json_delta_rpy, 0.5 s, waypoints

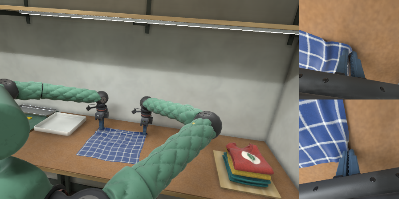R 893 -287 17, -1 0 -100, 100 -5 -1, 2. L 901 5 18, -1 0 -100, 100 -4 -1, 8. Base. Camera -256 -395 680, 93 7 -35, 11 -99 7

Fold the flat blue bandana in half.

{"right": {"position": {"x": -5.3, "y": 0.6, "z": 23.8}, "rotation": {"roll": -0.2, "pitch": -1.4, "yaw": 0.0}, "grip": 0.00}, "left": {"position": {"x": -5.6, "y": 0.0, "z": 25.0}, "rotation": {"roll": -0.1, "pitch": -1.4, "yaw": 0.0}, "grip": 0.05}, "base": {"forward": 0.1, "left": 0.0, "turn_left": 0.0}}
